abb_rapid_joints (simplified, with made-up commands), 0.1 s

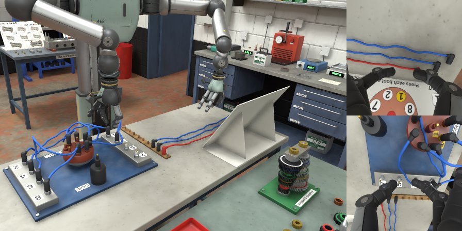R joints 94 34 -112 100 -71 1 -43, 512 -179 178, -2 0 -100, -95 -31 2, 27, tips 0 -23 145, 23 96 135, 0 22 146, -23 95 135. L joints 93 66 -123 101 -59 -4 46, 454 417 113, 1 -1 -100, -22 98 -1, 31, tips 0 25 129, 23 -102 129, 0 -23 131, -23 -102 129. Torso joints 913. Base. Camera 1455 -568 672, -74 53 -41, 56 82 6
T_ROB_R: MoveAbsJ [93.6,34.2,-111.5,99.8,-70.7,0.8,-42.9], v10, fine, tool0;
T_ROB_R: g_MoveTo 27.3;
T_ROB_R: Set_thumb [0.0,-22.9,144.6];
T_ROB_R: Set_index [23.0,96.3,134.6];
T_ROB_R: Set_middle [0.0,22.1,146.4];
T_ROB_R: Set_ring [-23.0,95.3,134.8];
T_ROB_L: MoveAbsJ [92.9,65.7,-123.4,100.9,-58.6,-4.2,46.1], v10, fine, tool0;
T_ROB_L: g_MoveTo 30.5;
T_ROB_L: Set_thumb [0.0,24.9,129.4];
T_ROB_L: Set_index [23.0,-102.2,129.0];
T_ROB_L: Set_middle [0.0,-23.3,130.8];
T_ROB_L: Set_ring [-23.0,-102.1,129.3];
Set_torso [913.5];
Set_base [0.0,0.0,0.0];

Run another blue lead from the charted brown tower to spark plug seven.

T_ROB_R: MoveAbsJ [91.3,25.9,-108.5,97.6,-71.9,-0.5,-22.0], v400, fine, tool0;
T_ROB_R: g_MoveTo 27.9;
T_ROB_R: Set_thumb [0.0,-23.1,144.4];
T_ROB_R: Set_index [23.0,101.7,129.7];
T_ROB_R: Set_middle [0.0,22.2,147.0];
T_ROB_R: Set_ring [-23.0,101.7,129.8];
T_ROB_L: MoveAbsJ [90.4,69.9,-122.8,94.7,-56.6,-2.3,34.3], v400, fine, tool0;
T_ROB_L: g_MoveTo 31.0;
T_ROB_L: Set_thumb [0.0,24.8,129.4];
T_ROB_L: Set_index [23.0,-102.3,128.9];
T_ROB_L: Set_middle [0.0,-23.4,130.7];
T_ROB_L: Set_ring [-23.0,-101.5,130.0];
Set_base [-0.1,0.0,0.0];
